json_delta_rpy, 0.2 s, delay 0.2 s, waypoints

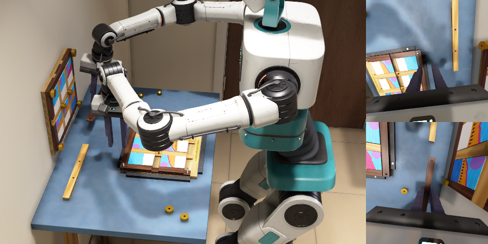R 621 -149 74, 16 -1 -99, 99 -2 16, 19. L 508 66 73, 0 -3 -100, 100 0 0, 31. Base. Camera 174 1424 1207, 8 -79 -60, -99 -11 1

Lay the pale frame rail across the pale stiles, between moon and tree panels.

{"right": {"position": {"x": -90.4, "y": 45.2, "z": -0.9}, "rotation": {"roll": 0.0, "pitch": 0.6, "yaw": 0.6}, "grip": 0.07}, "left": {"position": {"x": 69.9, "y": 55.1, "z": -6.2}, "rotation": {"roll": -3.5, "pitch": -0.2, "yaw": 0.0}}}
